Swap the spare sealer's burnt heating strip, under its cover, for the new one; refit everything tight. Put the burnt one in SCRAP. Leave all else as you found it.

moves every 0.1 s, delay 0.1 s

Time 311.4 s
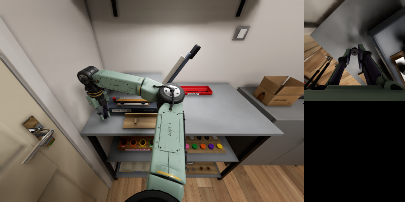C539 R432615366500600500553500585020e516565336 E500538

R504460507500445500500e497478495
R510468515500446500500e498482496
R517480525500445499500
R520491532500445500500
R522497535501444500500
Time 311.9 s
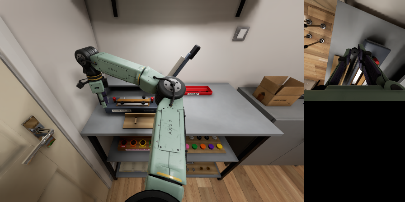C539 R436598372500600500459500591020e515558335 E500538

R523500534501445500500
R523500535501445500500
R522501535501446500500
R521502534501446500500
R519507529501451499500e495499501
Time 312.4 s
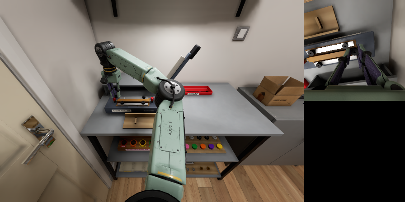C539 R449597393499600499400499503020e514562336 E500538

R514514522501460499500e498498500
R508514513501474500500e501500500
R503508505501488500500
hold
R499500500500500500500
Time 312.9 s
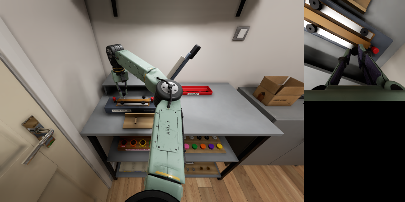C539 R455602401500600500411500454020e514562336 E500538

hold
R500500500
R500501500
R500503500
R500504500
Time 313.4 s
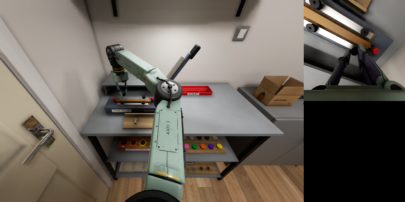C539 R455602401500600500411500454020e514562336 E500538

R500505500
R500505500
R500505500
R500504500
R500504500
